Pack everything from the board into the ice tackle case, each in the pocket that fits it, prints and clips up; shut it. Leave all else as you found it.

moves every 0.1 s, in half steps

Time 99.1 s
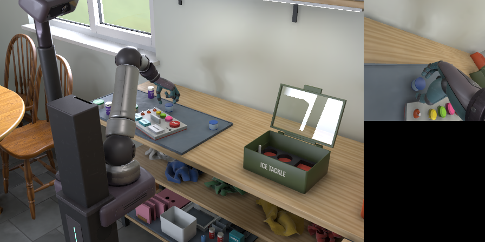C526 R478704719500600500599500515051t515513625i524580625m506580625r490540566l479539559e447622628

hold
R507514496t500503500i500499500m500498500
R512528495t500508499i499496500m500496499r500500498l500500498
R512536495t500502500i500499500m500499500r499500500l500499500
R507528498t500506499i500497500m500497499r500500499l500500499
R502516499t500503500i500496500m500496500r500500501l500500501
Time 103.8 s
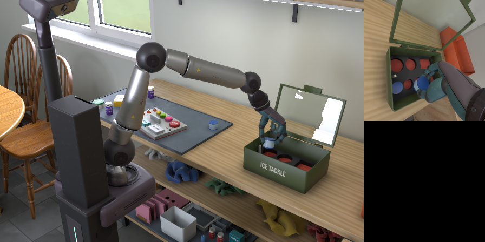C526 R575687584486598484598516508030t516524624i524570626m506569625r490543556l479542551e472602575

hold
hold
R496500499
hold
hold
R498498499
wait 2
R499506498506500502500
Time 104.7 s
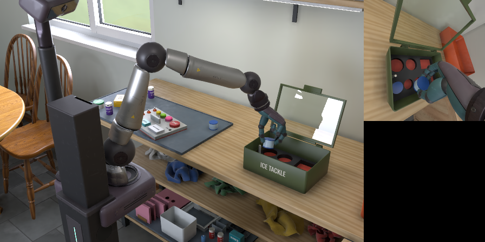C526 R574687584486598484598516508030t515524624i524570626m506569625r490543556l479542551e472602575

R499516496508500502500
R498536493508500502500
R497554497
R497566497
R498568499
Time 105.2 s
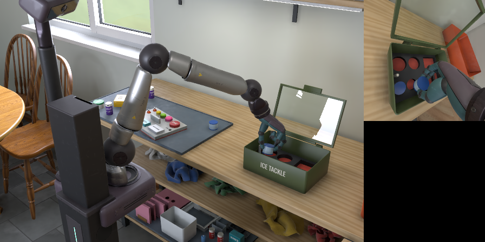C526 R574694584485598487598517509030t515524624i524570626m506569625r490543556l479542551e475604574

R498560499
R498544499
R498528499
R499518498
R499512498
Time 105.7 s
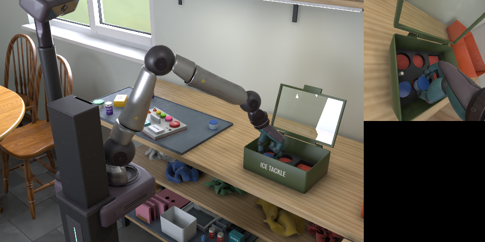C526 R574704584485598487598517509030t515524624i524570626m506569625r490543556l479542551e478605576

R498510499
R501506502
R505504506
R503504505502500499500
R500506500506500495500
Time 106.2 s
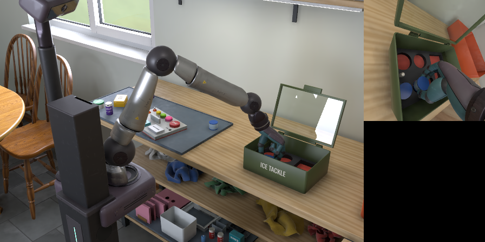C526 R575705585485598487598517509030t515524624i524570626m506569625r490543556l479542551e480606576

R493510494512500489500t502511498m500494498
R490512491519500485500
R489514488523500479500
R487512488525500478500
R491508489
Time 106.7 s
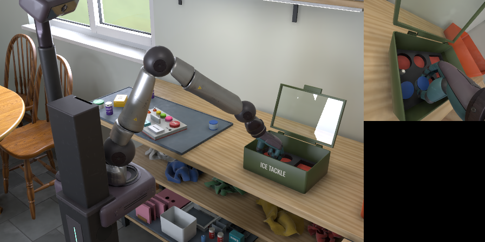C526 R574708584494600498599507510030t516524624i524570626m506568625r490543556l479542551e478605570

R493504494509500490500
hold
hold
hold
hold
Rt500506499i500497499m500497499
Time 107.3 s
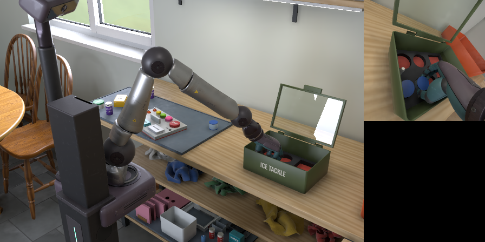C526 R574709583499600504599500510030t516524624i524570626m506568625r490543556l479542551e477604567

R498500499t501500500i500499500m500499500
Rt500498500i500502500m500502500
R498498499t500496500i500504500m500505500
R498494499t499494500i500508500m500509500r500499502l500499501
R499486498t499494500i500508500m500509500r500497503l500498505
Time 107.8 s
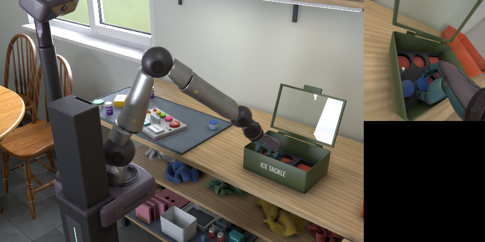C526 R574709583499600503599500510039t516519624i524574626m506573625r490543556l479541551e477604567

R499466498t499497500i500504500m500505500r500499505
R496444499t500496500i500504500m500505500r500499503l500499503
R492422506t500489500i500510500m500511500r500501505l500500502
R479410517r500499505l500500502
R449416548500498500500r500499505
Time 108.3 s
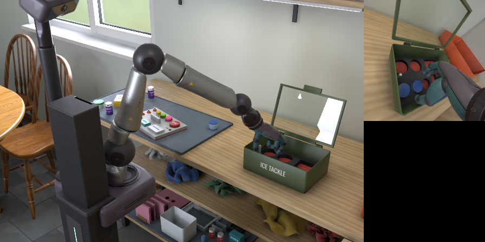C526 R572696585500600504599500510065t515507625i524587626m506587625r490541564l478539557e470601568

R415432578500496500500l501500502
R389456603
R375476616499496502500l500500502
R369492621499496502500
R369500622500494500500l500500501
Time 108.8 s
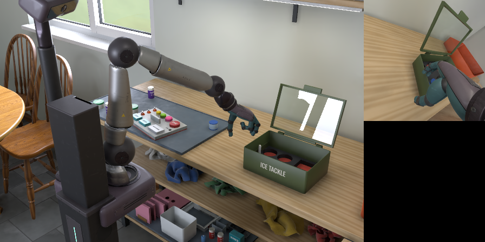C526 R552689604499600503599500513068t515505624i524588626m506588625r490540566l478539559e451597571

R369502622500494500500
R369502622500494500500
R369502622500494500500
R369504622500494500500
R369504622500494500500
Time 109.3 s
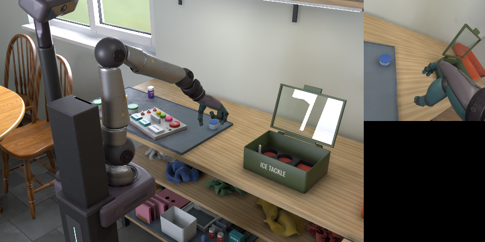C526 R525689630500600503599499517068t515505624i524588626m506588625r490540566l479539559e441596568

R369504622499494502500
R369502622499494502500
R369502622499494502500
R369502622500494500500
R369504622500494500500
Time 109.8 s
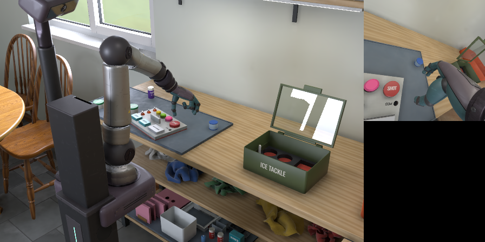C526 R495690658500600502598500522068t515505624i524588626m506588625r490540566l479539559e444596573

R371504623498492499500e540514578
R371504623
R369504621499492502500
R369502621
R369502621500494500500
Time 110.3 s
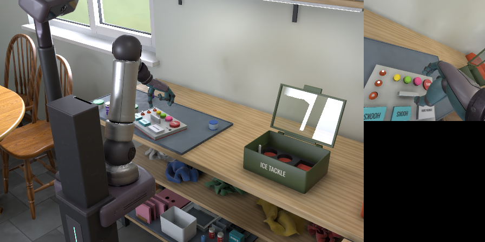C526 R469691684500600501597500526068t515505624i524588626m506588625r490540566l479539559e451600592

R369504621500494500500
R369508621
R373512617500496500500e473566623
R384520606500496500500e467572615
R399532592500496500500e464572602
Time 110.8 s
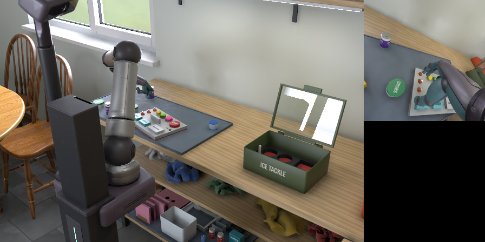C526 R443693709500600499596500529068t515505624i524588626m506588625r490540566l479539559e447612617

R424546568502496501500
R449552546502496501500
R474548524
R489536509
R496520499
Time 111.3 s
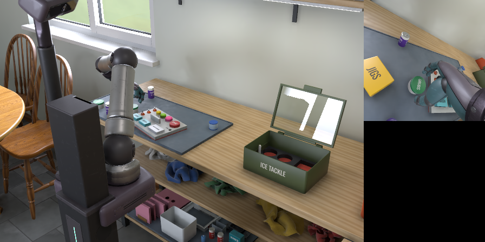C526 R434703717500600500595500531068t515505624i524588626m506588625r490540566l479539559e443622629

R499508498
hold
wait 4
R501498496
R504498495
hold
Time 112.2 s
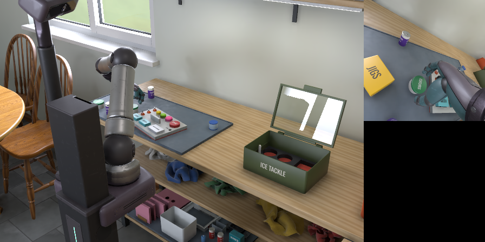C526 R434704717500600500595500531068t515505624i524588626m506588625r490540566l479539559e442622629

hold
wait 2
Ri500501500m500499500
Rt500496500i498505500m499489498
Rt500490500i495512500m498467481
Rt500485499i494513499m499459463
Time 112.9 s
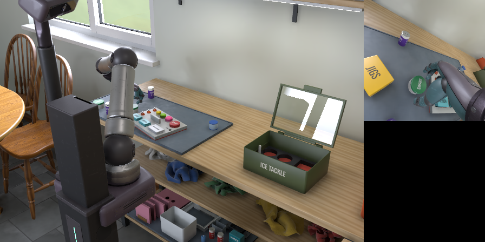C526 R434704717500600500595500531068t515499625i521597626m505566615r490540566l479539559e443622629

Rt500487499i494512498m501470457
Ri496506498m501486471
Rt500497499
Rm500498493
hold
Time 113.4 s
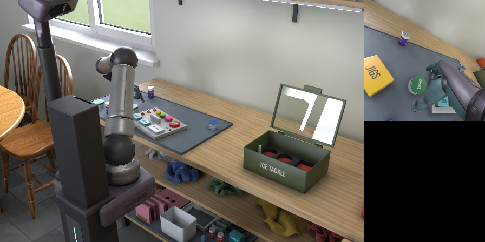C526 R434704717500600500595500531071t515488623i516606624m506543576r490540566l479539559e443622629

R499500498t500516501i499489501
R501502498t500517502i499489502
R501504498i500487501
R501504498t500502500i500496500
R501506498t500505500i500491500m500500498r500500498l500500499
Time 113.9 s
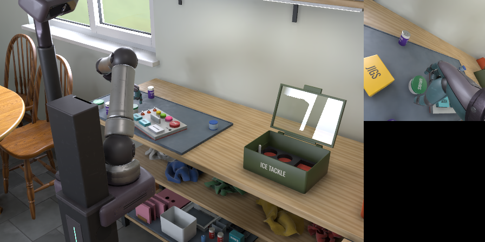C526 R434705717500600500595500531049t515504625i515592625m506543574r490540566l479539559e443622629

R501506498t500501500i500501500m500501500r499500500l500499500
R501506498t500506500i500496500m500500499
R501506498t500499500i500500499m500500501r500500501
R501506498t500503500i500494500m501500500l501500500
R502506499t500498500i500501500m500500501
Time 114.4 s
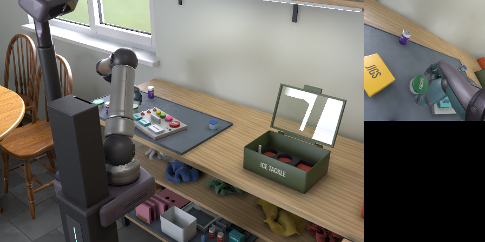C526 R434706717500600500595500531043t515507625i515587625m506543574r490540566l478539559e442623630

R502504499i500501500
R502504499i500502500
R501504498t499500500i500499500
R501506498i500499500
R501508498i500497500
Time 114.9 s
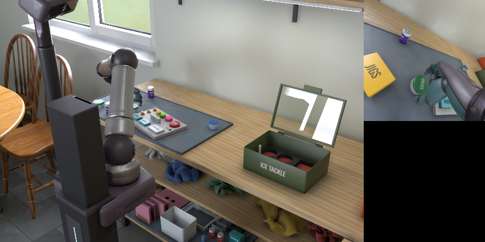C526 R435708718500600500595500531044t515506625i515587625m506543574r490540566l479539559e442623630

R501510498t500505500i500493500m500500498r500500499l500500499
R501510498t500503500i500495500m501500500r500501500l500500501
R499508498i500495500
Rt500502500i500495500m500500501r500500501l500500501
R499502496i500495500
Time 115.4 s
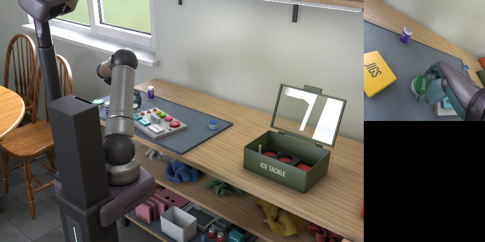C526 R435710718500600500595500531036t515510625i515579625m506543574r490540566l479539560e442624631

Rt500502500i500495500
R501498496t500503500i500495500
R501494498t500499500i500499500
R501490498t501504500i501496500m500500499r500500499l500500499
R501476496500498500500t501509499i501492499m500500497r500500497l501500497
R504458493500496500500t501512499i501489498
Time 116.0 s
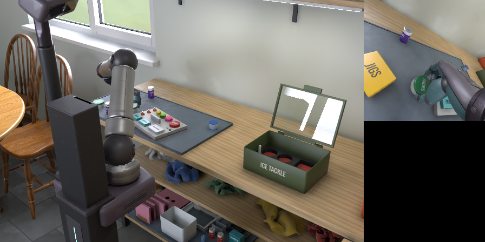C526 R435709718500600500595500531034t515510625i515577626m506543574r490540566l479539559e442624631

R525440478502492499500m500500497r500500497
R557428454504486499500t500512499i501487498m500500497r500500497l501500497
R592430427505482497500m500500497r500500497e552422398
R618440407505480497500t500513499m500500497r500500497e556418379
R630454396503480497500m500500497r500500497l500500498e548426368
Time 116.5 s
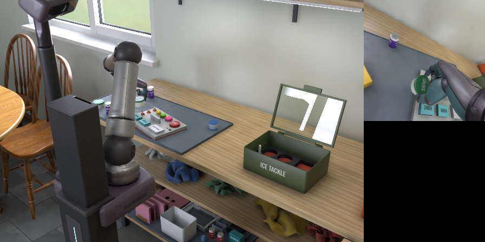C526 R445697710501600502592498539032t515512625i515575625m506543569r491540561l480539555e449611615

R635466393503478497500
R636472389505476497500m500500497r500501497l500501498
R638476390505474497500
R638476388505474497500
R638476390505472497500m500501498r499501499l500501499
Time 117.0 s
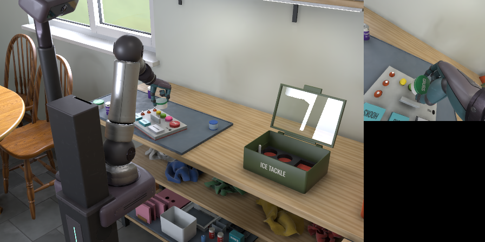C526 R475690686502600506583495555032t515512625i515575625m506543565r491541558l479540552e452599587

R632478395507472498500
R624480402507474498500
R613480410505476497500m500501499r500501499l500501499
R603482417506478495500
R594482425506478495500
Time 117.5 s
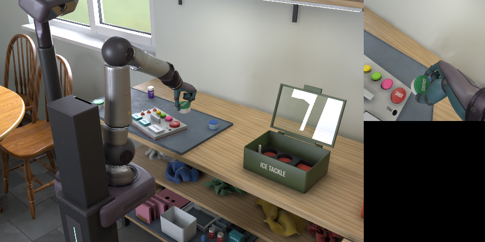C526 R500687667502599510571492569033t515512625i515575625m506545563r490542556l478541551e446596571

R589484430506480495500
R588484432505480497500
R589484430505480497500
R591482429505478497500
R600482421505476497500e542504483
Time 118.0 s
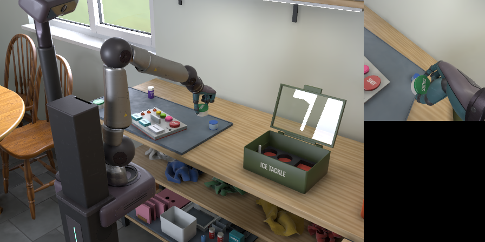C526 R519684652502599514561488578033t515512625i515575625m506545563r490542556l478542551e446596568

R616480409506474495500
R631478398507472496500
R637476392507470496500t502513498i501489498r500501499
R640478390507470496500
R638478390505472497500
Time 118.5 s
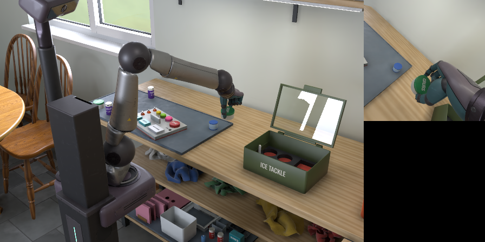C526 R545679633501598519544483588033t515512624i515575625m506545563r490543556l478542551e462599562

R638482390505476497500
R635486391505480497500
R627496399505482497500
R614508408503482497500
R589526428502482499500
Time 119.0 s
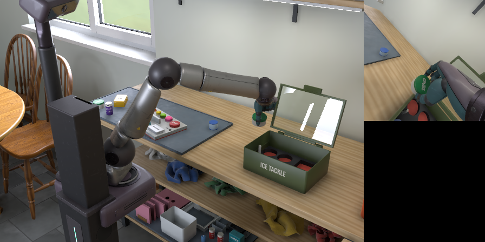C526 R572677611500598522529479593033t516512624i515575625m506545563r490543556l478542551e485610552

R562542449502484499500
R536546471502488499500
R514538487
R504524495
Rt500512499i501488498
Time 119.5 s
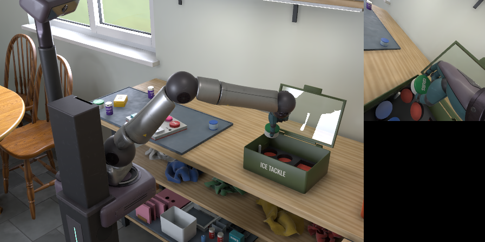C526 R581685605499597523522477595033t516512624i515575625m506545563r490543556l478542551e496619549

R496504499
hold
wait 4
R496498501
R495498503
hold
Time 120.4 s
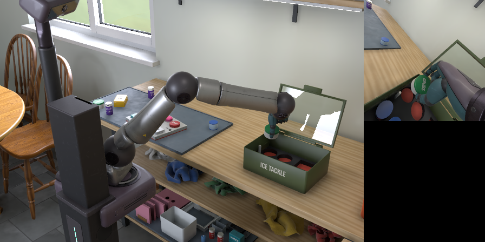C526 R581686605499597523522477595033t515512624i515575625m506545563r490543556l478542551e496619549

hold
hold
hold
R497504503497502495500
R496512507495502490500
R496532507
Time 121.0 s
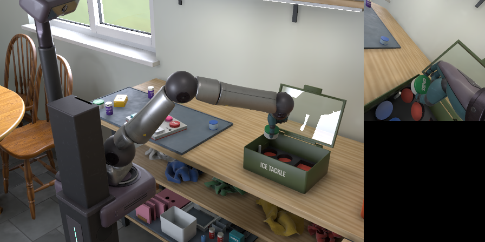C526 R581686605500597523522478595033t515512624i515575625m506545563r490543556l478542551e495618549

R496550505495500494500
R498566501
R498572499
R496562499
R496546499
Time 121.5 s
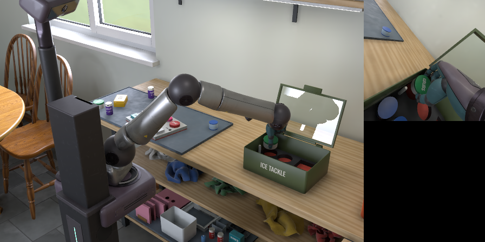C526 R581699606503598520521480596033t515512624i515575625m506545563r490543556l478542551e498621548

R496530499
R496518499
R498512499
R498510499
R497506495
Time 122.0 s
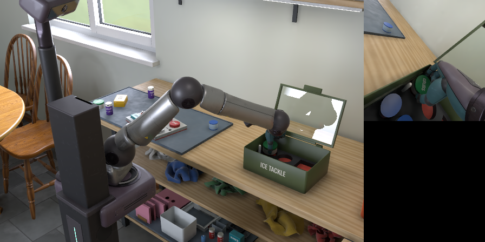C526 R581704606503598520521480596033t515512624i515575625m506545563r490543556l478542551e499623547

R494504492
R494502492
R495504496498500499500
R498508501496500501500
R499510504493500502500
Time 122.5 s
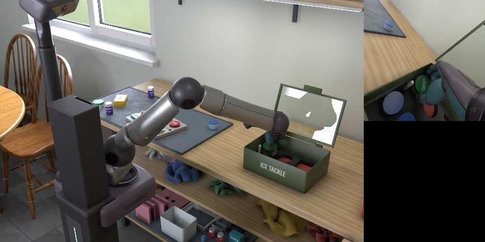C526 R580705605503598520521480596033t515512624i515575625m506545563r490543556l478542551e499623547

R500512506493500504500
R500510506493500504500
R500506506
hold
R498500499498500499500
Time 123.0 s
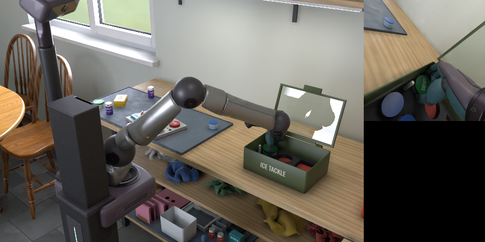C526 R581708606501599515522485596033t515512624i515575625m506545563r490543556l478542551e501624550

hold
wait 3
Rt500509500i501490499
R498500501t500503500i500497500
Rt500499500i500501500
R498498499t500497500i500503500
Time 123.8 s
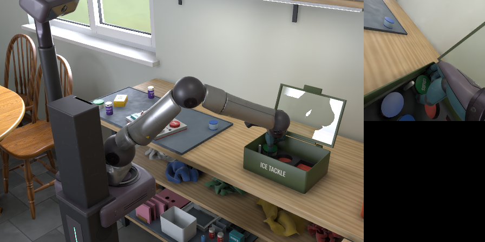C526 R581708606501599515522486597035t515512624i515577625m506545563r490543556l478542551e501623550

R496494499t500495500i500505500
R496486499t500494500i500507500m500499505r500499504l500500503
R496468499t500495500m500498507l500499503
R496446501t500497500i500506500m500499508r500498507l501498506
R493418504501496498500t500499500i500504500m500500506r500499504l500499504
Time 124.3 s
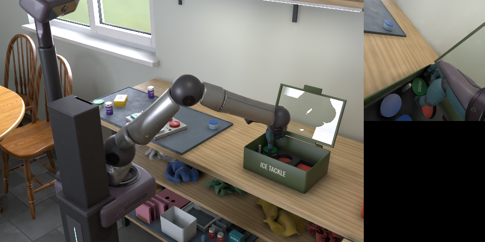C526 R581703606501599515522485597044t515505624i515586626m506544570r490541561l479540555e499622550

R479398515501488496500m500500505l500500503
R449398539502480494500r500500502l500500502
R416412567502472492500
R387442590502470492500r500500502
R373466603502470492500r500500502l500500501
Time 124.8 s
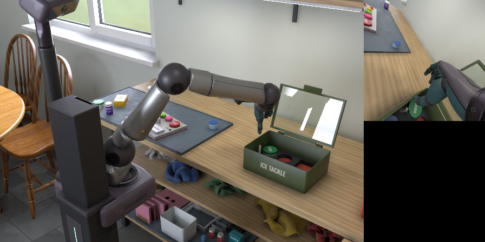C526 R570686615503599516508484598045t515505624i515588626m506543574r490541564l478540558e490613553

R363488606502470492500
R362498610502468492500
R361504608502464492500l501499501
R363506608503462490500
R363506608503460490500
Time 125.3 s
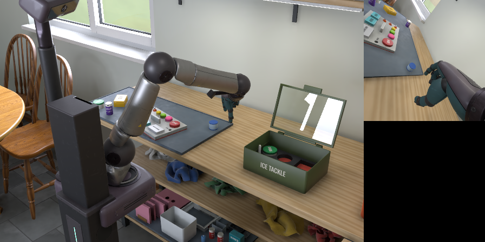C526 R539685640505598518481483597045t515505624i515588626m506543574r490541566l479539560e479606558

R363506608503460490500
R363506608505460491500
R363506608505458491500
R363506608505458489500
R363506608503458488500
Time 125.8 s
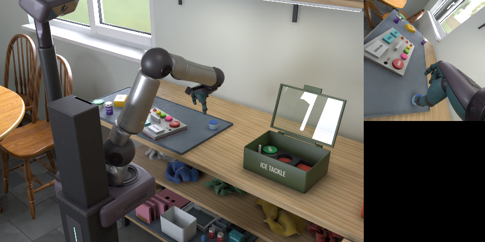C526 R511687664506597522452483586045t515505624i515588626m506543574r490541566l479539560e477604565

R363506608503458488500
R363506606503456488500
R365504609505456489500
R365504607505456491500
R363504608505458491500
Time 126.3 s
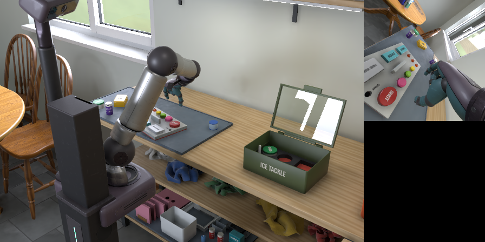C526 R484688687506596526427487567045t515505624i515588626m506543574r490541566l479539560e481607577

R363506606503458488500
R363506606503460488500
R365506607503460488500
R365506607505462491500
R365506609505464491500
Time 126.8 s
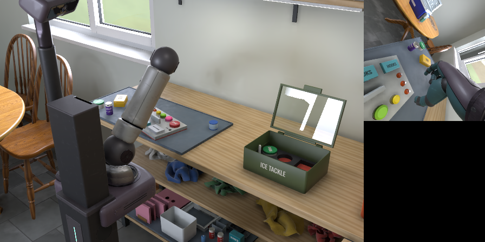C526 R456690710506595530410492542045t515505624i515588626m506543574r490541566l479539560e482614599

R365506607505466491500
R365506607504468493500
R366510605504472493500
R371516602504474495500
R382526591504476493500
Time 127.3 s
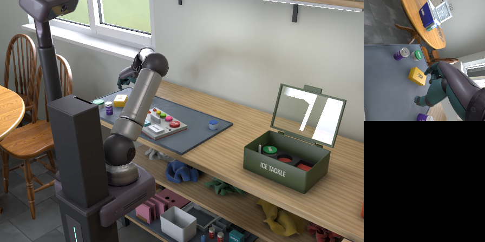C526 R428692733504595532402496522045t515505624i515588626m506543574r490541566l479539560e472627625

R401536578502478494500
R428546554502480494500
R453550534503482497500
R477544516503488497500
R490534505
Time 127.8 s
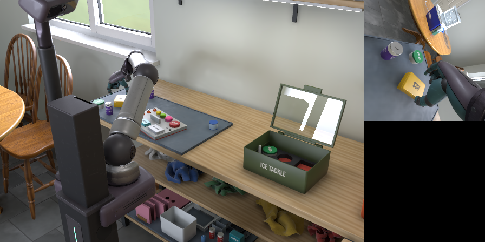C526 R416702743503594534400500509045t515505624i515588626m506543574r490541566l479539560e461641640

hold
hold
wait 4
R501498496
R504498495
hold
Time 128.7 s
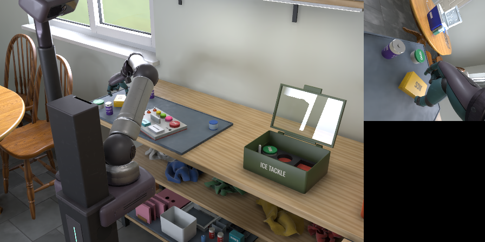C526 R416704743503594534400500509045t515505624i515588626m506543574r490541566l479539560e461642641

hold
hold
hold
R504514501t500504500i500497500
R507528504t501509500i501492500m500500497r500500498l500500498
R509534505500498500500t500503500i500498500m500500501r500500501l500501500
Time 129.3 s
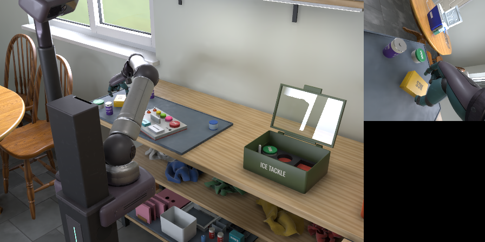C526 R416706743503594534400500509040t515509624i515585626m506543573r490541565l479539559e461643641

R505528504t500508500i500493500m500500499r500500499l500500499
R502516499t500503500m500500502r500500501l500500501
hold
R499504496i500498500
Rt501507499i501493499m500500498r500500499l500500499
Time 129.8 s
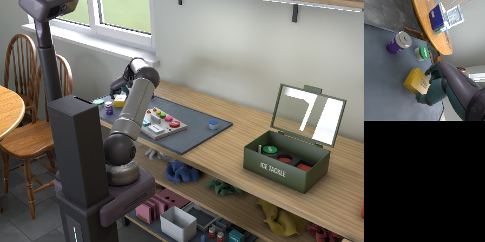C526 R417710744502594534400500508034t515513624i515580626m506543574r490540566l479539559e462646642

Rt501513499i501487499m500500497r500500497l500500497
R501496498t501514498i501486498m500500497l501500497
R501492498t502516498i502485498m500500497r500500497
R501486498i502485498m500500497r499500497l501501498
R502468494502504501500m500500497l500500498
